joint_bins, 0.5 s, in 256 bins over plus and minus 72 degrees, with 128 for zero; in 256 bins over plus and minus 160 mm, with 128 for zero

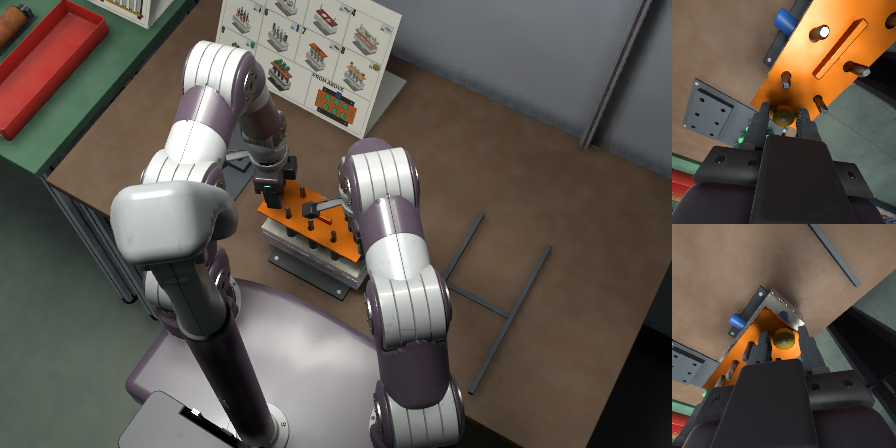R joints -41 36 32 84 0 27 79, 369 83 182, 0 0 -100, -62 -78 0, 40. L joints 15 22 42 102 0 13 -80, 369 270 182, 1 0 -100, -91 -42 -1, 40. Torso joints 914. Base. Camera -228 -276 1573, 38 26 -89, 52 -85 -3

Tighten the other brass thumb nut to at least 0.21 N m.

128 127 129 128 128 127 25 108 128 128 128 128 129 128 231 108 128 128 128 128
